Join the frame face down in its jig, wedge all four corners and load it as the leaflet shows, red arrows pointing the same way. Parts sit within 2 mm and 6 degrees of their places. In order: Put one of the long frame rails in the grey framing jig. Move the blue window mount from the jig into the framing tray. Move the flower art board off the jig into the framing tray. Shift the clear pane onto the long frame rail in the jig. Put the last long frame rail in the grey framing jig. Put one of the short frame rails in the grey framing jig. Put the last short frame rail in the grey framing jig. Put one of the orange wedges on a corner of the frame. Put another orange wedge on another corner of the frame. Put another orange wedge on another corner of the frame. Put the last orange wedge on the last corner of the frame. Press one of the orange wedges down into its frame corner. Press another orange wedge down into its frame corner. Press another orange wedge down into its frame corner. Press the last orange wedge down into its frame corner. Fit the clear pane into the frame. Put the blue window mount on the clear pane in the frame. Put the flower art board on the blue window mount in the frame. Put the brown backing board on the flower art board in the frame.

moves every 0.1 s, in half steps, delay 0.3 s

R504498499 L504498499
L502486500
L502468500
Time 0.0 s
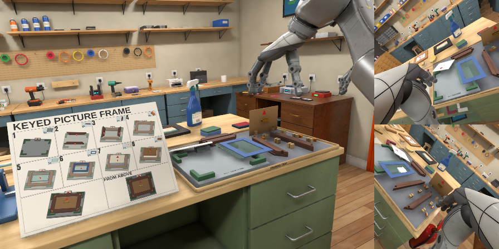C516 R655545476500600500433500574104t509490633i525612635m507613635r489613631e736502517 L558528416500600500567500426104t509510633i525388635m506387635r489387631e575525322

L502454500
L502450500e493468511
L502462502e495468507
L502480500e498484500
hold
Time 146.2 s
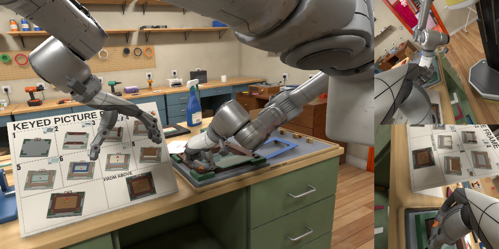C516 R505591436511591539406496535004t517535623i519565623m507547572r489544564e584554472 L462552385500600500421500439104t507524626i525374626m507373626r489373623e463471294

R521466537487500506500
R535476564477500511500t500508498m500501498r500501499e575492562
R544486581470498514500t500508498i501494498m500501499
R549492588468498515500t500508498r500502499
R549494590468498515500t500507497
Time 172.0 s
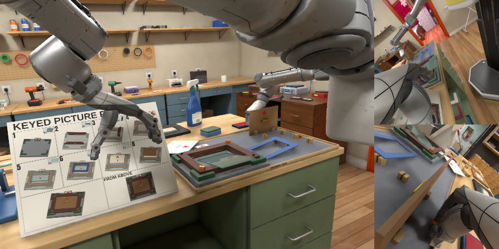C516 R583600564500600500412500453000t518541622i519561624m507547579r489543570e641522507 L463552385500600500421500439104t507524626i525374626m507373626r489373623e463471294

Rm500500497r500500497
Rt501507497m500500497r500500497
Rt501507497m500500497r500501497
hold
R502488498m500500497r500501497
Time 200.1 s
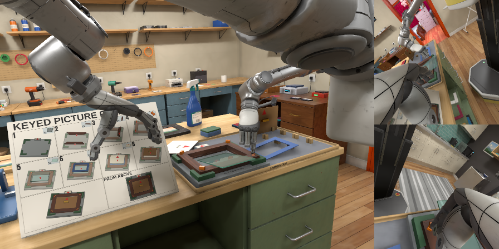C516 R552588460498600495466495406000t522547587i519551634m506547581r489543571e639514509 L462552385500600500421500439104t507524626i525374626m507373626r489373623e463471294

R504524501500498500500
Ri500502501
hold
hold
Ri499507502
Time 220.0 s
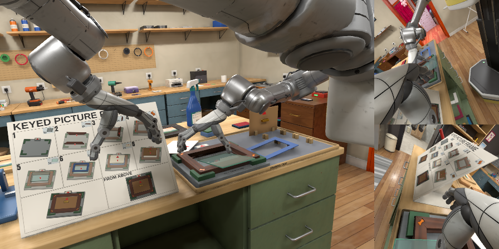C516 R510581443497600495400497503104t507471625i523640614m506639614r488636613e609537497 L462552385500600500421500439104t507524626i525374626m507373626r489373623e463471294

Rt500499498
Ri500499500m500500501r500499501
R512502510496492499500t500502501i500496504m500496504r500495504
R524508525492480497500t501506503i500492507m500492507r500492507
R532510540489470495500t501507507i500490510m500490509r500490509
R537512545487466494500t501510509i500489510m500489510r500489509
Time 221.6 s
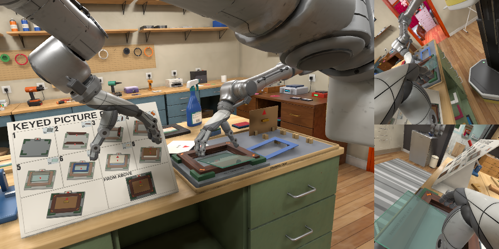C516 R524586460512597479410502457104t507477628i525625626m507627626r489628622e621514508 L462552385500600500421500439104t507524626i525374626m507373626r488373623e463471294

R504506497t500499499i500501499m500501499r500501499
R505518495500500502500
R507526493i500502499e499514496
R507528493498500502500
R505526493
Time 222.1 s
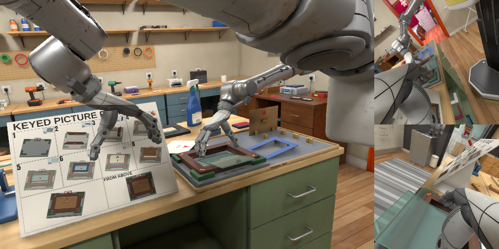C516 R524588459512597479410502457104t507476626i525626626m507627627r489627622e621515508 L462552385500600500421500439104t507524626i525374626m507373626r489373623e463471294

R505524493
R505516495
hold
hold
Rt500501500i500499500
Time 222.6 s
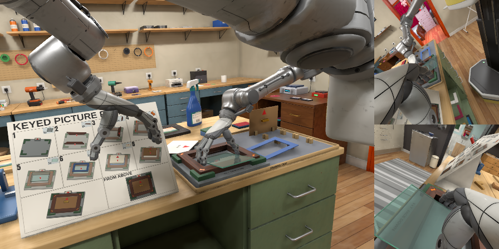C516 R525594458511597478410501457104t507476626i525627626m507627626r489628622e621519507 L462552385500600500421500439104t507524626i525374626m507373626r488373623e463471294

Rt501504501i500496503m500497503r500496503
R502498500t501505502i500495504m500495504r500495504
Rt501505502r500495504
Rt500504502i500494503m500494503r500495503
Rt500499499i500499500m500494503r500494503
Rt500498499i500499500m500494503r500497502
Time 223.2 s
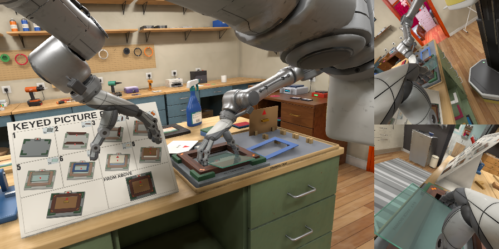C516 R525594458511597478410501457104t508480627i525623629m507623630r489623626e622520507 L462552385500600500421500439104t507524626i525374626m507373626r488373623e463471294

Rm500494503r499500500
R504500499m500493503r500501499
Rm500492503
Rm500492503
Rm500491502
hold
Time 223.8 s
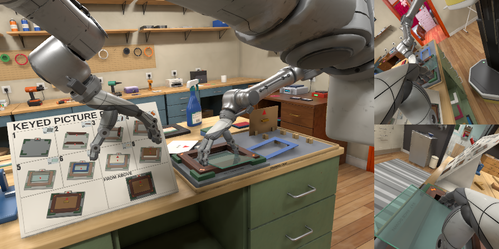C516 R525594458510597478410500457104t507478627i525622629m507620633r489621627e622520507 L462552385500600500421500439104t507524626i525374626m507373626r488373623e463471294

Rm500491502
Rt500505502i500497501m499495501r500499500
Rt500513504i500493502m499492501r500498501
Rt500519505i499490503m499490501r500497501
Rt499518505m500489502
Rt499517504i499488504m500487502r500496501
Rt499517504
Rt499517504
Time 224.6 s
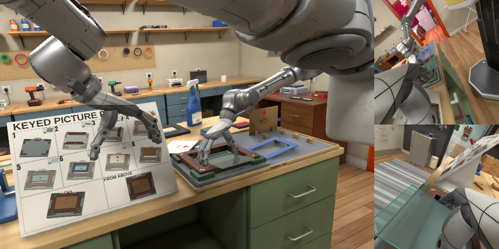C516 R525594458510597478410500457104t508481628i525621629m507619633r489621627e622520507 L462552385500600500421500439104t507524626i525374626m507373626r488373623e463471294

R502498500500500500500t499517504
Rt498517504
Rt498517504i500489504
Rt498517504r500497501
Rt498517504
R504500499t499509502i500494502m500494501r500498501
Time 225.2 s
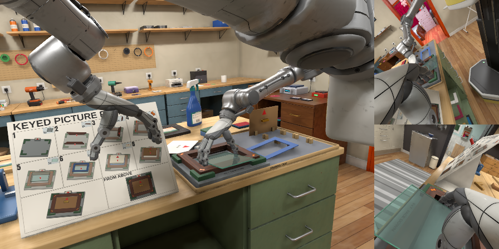C516 R525594458510597478410500457104t508481628i525620630m507618633r489621627e622519507 L462552385500600500421500439104t507524626i525374626m507373626r488373623e463471294

Rt500501500i500499500m500499500r500499500
Rt500499500i500500499m500501500r500501500
Rt500499499i500500499m500501499r500501499
Rt500499499i500501499r500501499
Ri500502499m500501499r500501499
Rt499495499i500505497m500504497r500504497
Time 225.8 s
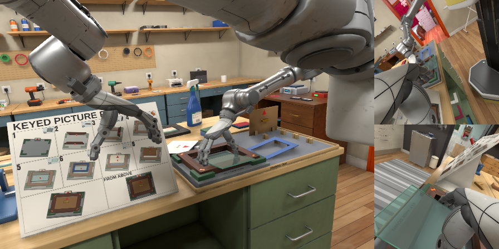C516 R525594458511597478410500457104t508479628i525622629m507619633r489622627e622519507 L462552385500600500421500439104t507524626i525374626m507373626r488373623e463471294

Rt499494499i500505497m500507494r500505497
Rt500496499
Rt500501500i499501500
Ri499499501m499501500
R504500499502500498500
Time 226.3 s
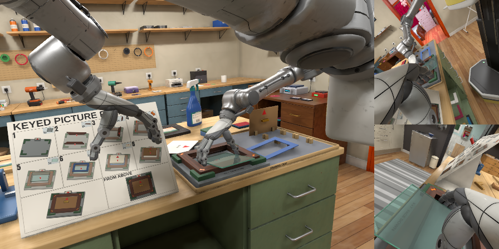C516 R525594458511597478410500457104t507474626i525627625m507625628r489626623e622519507 L462552385500600500421500439104t507524626i525374626m507373626r488373623e463471294

R504502497m500499500
Rm500499500
hold
Rt500501500i500499501m500499501r500498501
Rt501505501i500495503m500496503r500495504
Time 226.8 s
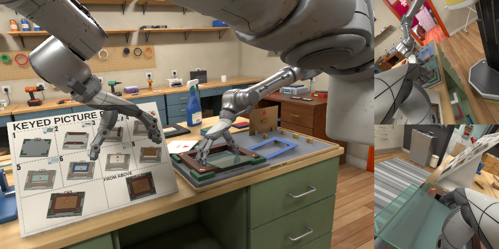C516 R525594458512597479410501457104t507475626i525626626m507627627r489627623e621520507 L462552385500600500421500439104t507524626i525374626m507373626r489373623e463471294

Rt501505502i500495504m500495504
Rt501505502i500495503m500495503r500495503
Rt500500501i500499501m500495503r500494503
R504500499500500498500t500499499i500500499m500494503r500494503
Rt500498499m500494503r500499500
Rm500493503r500501499
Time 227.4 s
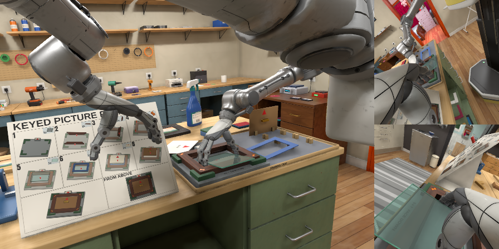C516 R525594458512597479410501457104t508479627i525622629m507622630r489622627e621519507 L462552385500600500421500439104t507524626i525374626m507373626r489373623e463471294

Rm500493503r500501499
Ri500501500m500492503
Rm500491503
hold
hold
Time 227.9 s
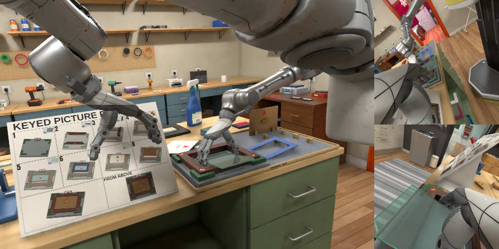C516 R525594458511597478410501457104t507477626i525623628m507621633r489621627e621519507 L462552385500600500421500439104t507524626i525374626m507373626r489373623e463471294

Rm500490502
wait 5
Rt500506503i500496502m500494501r500499500
Rt500513504i500492503m500492501r500498501
Rt500520506i500489504m500489502r500497501
Rt499518505
R506504499502500498500t499519505i500489504m499487503r500496501
Rt499519505
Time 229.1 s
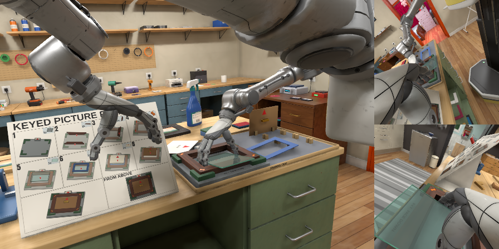C516 R525594458511597478410501457104t508481628i525621630m507620633r489621627e621519507 L462552385500600500421500439104t507524626i525374626m507373626r488373623e463471294

Rt499519505i499489504
Rt499519504
R506502499t499519504
R506488499t499518504
R504470499t499518504
R502450500500494500500t499518504m500488502
R500438500501486504500t499518504
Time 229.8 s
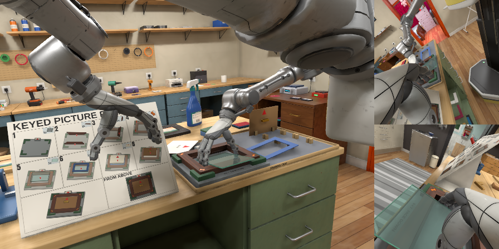C516 R525593458511597479410501457104t508481628i525621630m507619634r489621627e622519507 L462552385500600500421500439104t507524626i525374626m507373626r488373623e463471294

R498450502503476508500t499518504
R499474504504468512500t498518504
R497490505502464514500t498518504
R497496505502462514500t498518504
R499496504502464512500t498518504
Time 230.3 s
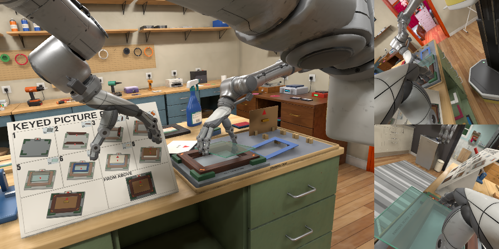C516 R524582458510598482418498443104t508481628i525621630m507618634r489621627e620512508 L462552385500600500421500439104t507524626i525374626m507373626r488373623e463471294

R499498504502464512500t498518504
R498498502504464514500t498518504
R499498504504464514500t498518504
R499498504504462514500t498518504
R497498505502462514500t498518504e473510492
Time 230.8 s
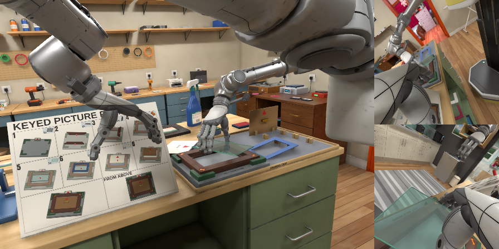C516 R523582460503599486442490419104t508481628i525620630m507618634r489621627e617515507 L462552385500600500421500439104t507524626i525374626m507373626r489373623e463471294

R499498504502464514500t498518504r500496502
R499496504504464514500t498518504
R499498504504464512500t498518504r500495502
R499498506504464512500t497518504r500494502
R497498505504464514500t497518504
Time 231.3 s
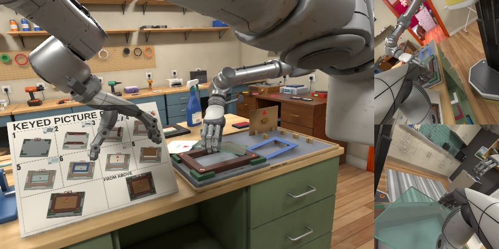C516 R521582461494599488473487404104t508481628i525620630m507618634r489621627e612517505 L462552385500600500421500439104t507524626i525374626m507373626r488373623e463471294

R499498504504464514500t497518504
R499498504502464512500t497518504
R499498506502464512500t497518504m501489502e470498490
R499500506504464514500t497518504
R499498506504464514500t497518504i499490503
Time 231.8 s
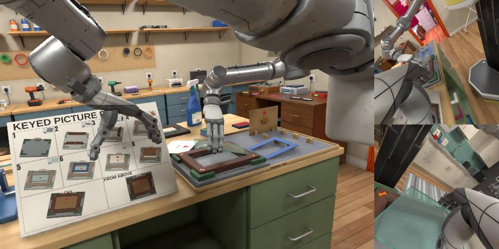C516 R520582462487598488508488401104t508481628i525620630m507618634r489620628e606519503 L462552385500600500421500439104t507524626i525374626m507373626r488373623e463471294

R499498504504464514500t497518504
R499498504504466512500t497518504
R501498504503478508500t497518504
Rt497518504
R502498500500498500500t497518504
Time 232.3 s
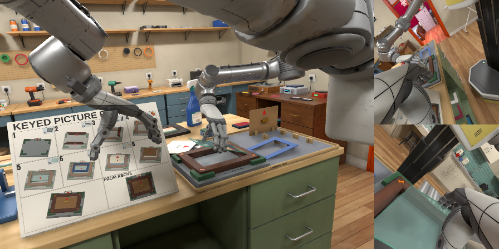C516 R518582464479597484540494409104t508481628i525620630m507618634r489620628e600519501 L462552385500600500421500439104t507524626i525374626m507373626r489373623e463470294

Rt497518504
Rt497518504r501494502
Rt497518504
R504502499502502498500t497518504i500491503
R504506499505502493500t497518504m499489501
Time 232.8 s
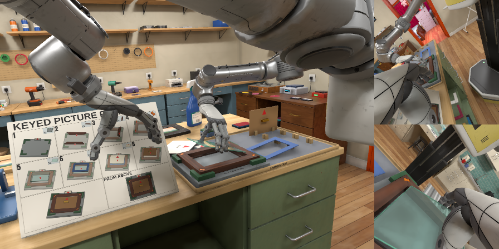C516 R518582464479596484544495411104t508481628i525620630m507618634r489620628e599519500 L462552385500600500421500439104t507524626i525374626m507373626r489373623e463470294

R504510497505502493500t497518504r500494502
R502510498505502493500t497518504
R502510500503502495500t497519504
R502506502t497519504
R505506503t497519504i499491503
R503504504502500500500t497518504
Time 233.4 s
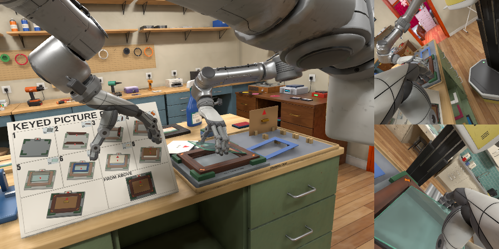C516 R518584464484598488543496410104t508481628i525620631m507618634r489620628e596520499 L462552385500600500421500439104t507524626i525374626m507373626r488373623e463470294

R503502504502500502500t497518504
R504502499505502503500t497519504m500489502
R506506499507502503500t497519504r500494502
R506506499t497519504
R504506499504500501500t497518504e498496500
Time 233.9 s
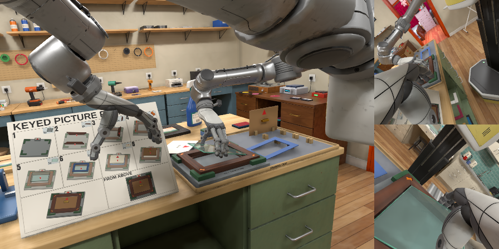C516 R518586465484598489542497409104t508481628i525620630m507618634r489620628e597520499 L462552385500600500421500439104t507524626i525374626m507373626r489373623e463470294

R504506499t497518504
R504504499t497518504
R506506499t497519504
Rt497519504
R504502499t497518504
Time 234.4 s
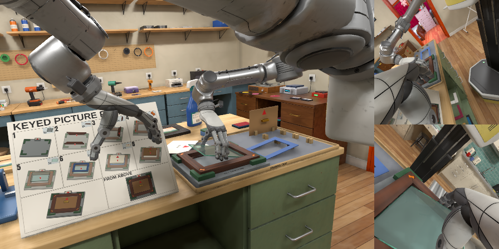C516 R518588465482598493542501409104t508481628i525620630m507618634r489620628e597520500 L462552385500600500421500439104t507524626i525374626m507373626r488373623e463471294

Rt497518504
Rt497518504
Rt497519504
Rt498511503i500495502m500493501r500496501
Rt500502500i500499500m500499500r500499500
Rt500499500i500500499m500501500r500501500
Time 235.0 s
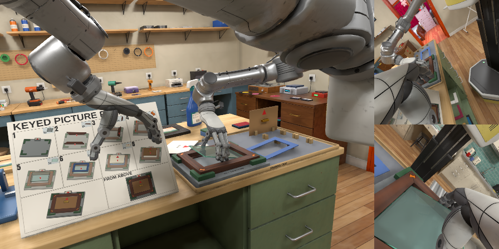C516 R519589465483598492542500409104t508480628i525620630m507618634r489620628e598520500 L462552385500600500421500439104t507524626i525374626m507373626r489373623e463471294

Rt500499499i500501499r500501500
Rm500501499r500501499
Rt500499499i500501499m500501499r500501499
Rt499496499i500504498m500504497r500504497
Rt499494498i500506496m500507494r500506496
Rt500496499i500504497m500507493
Rt500501500i500501499m500504496r500502498
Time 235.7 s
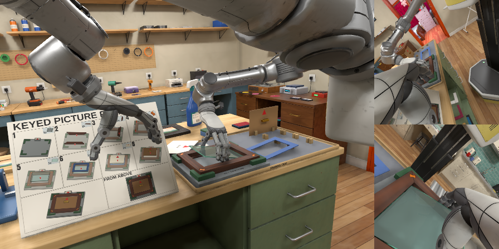C516 R519589465482598493542501409104t507478627i525622629m507621633r489622627e598521500 L462552385500600500421500439104t507524626i525374626m507373626r488373623e463471294

Rm500501499
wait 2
Rm500499500
hold
R504490499t500498499i500501499m500501499r500501499
R508470501m500501500
R523460509502500498500
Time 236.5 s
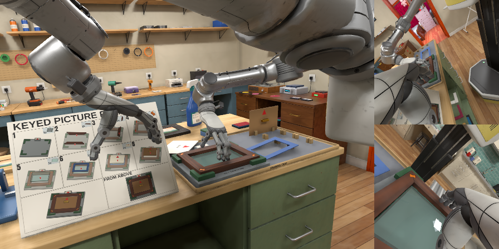C516 R519589465482598493542501409104t507476626i525626626m507627626r489627623e598520500 L462552385500600500421500439104t507524626i525374626m507373626r488373623e463471294

R558474524503500493500
R586494536503500490500e558484524
R601506542505500489500e568484525
R603508544504500487500e568486521
R603510542504500487500e565488517
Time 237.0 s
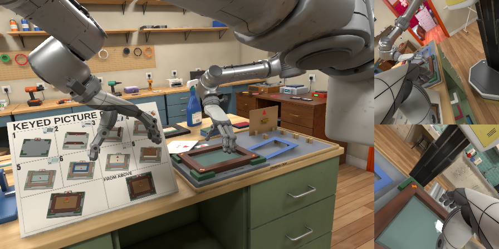C516 R529584469486599495542501409104t507476626i525627625m507628626r489628622e606516504 L462552385500600500421500439104t507524626i525374626m507373626r488373623e463471294

R601508542504500487500
R601508542506498487500
R603508544506498485500
R603510544506500485500
R601510542504500487500e561482503
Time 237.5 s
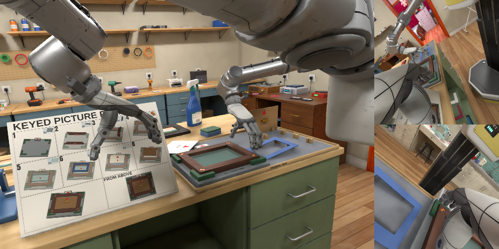C516 R555586481496600500542501409104t507476626i525627625m507628626r489628622e626512509 L462552385500600500421500439104t507524626i525374626m507373626r489373623e463471294

R599508542504500487500
R592508539504500487500
R579506531505498489500
R558504522503498492500
R530502512
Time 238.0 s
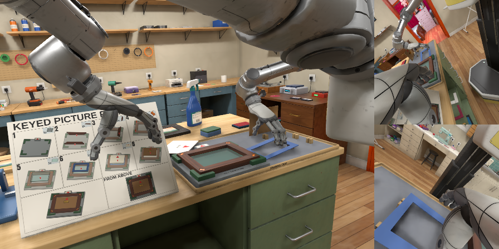C516 R581589492507600504542500409104t507476626i525627625m507628626r489628622e644508509 L463552385500600500421500439104t507524626i525374626m507373626r488373623e463471294

R508500503502500498500
hold
R500498498
hold
R504500499
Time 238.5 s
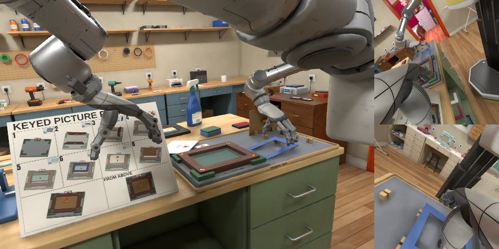C516 R589589496511599506543500410104t507476626i525627625m507628626r489628622e648507509 L462552385500600500421500439104t507524626i525374626m507373626r488373623e463471294

R504510499
R504522499
R504528499500502498500
R504528501
R504528499
R504526499
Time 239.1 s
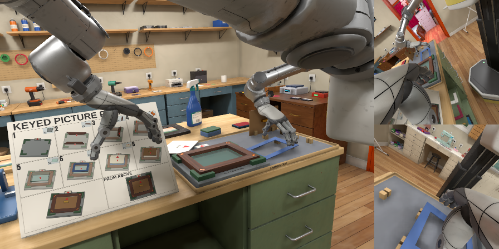C516 R589592496511599505543500410104t507476626i525627625m507628626r489628622e647509509 L463552385500600500421500439104t507524626i525374626m507373626r488373623e463471294

R504516499
hold
R502500500
Rt500501500m500498501r500500501
Rt501505502i500496503m500495504r500496503
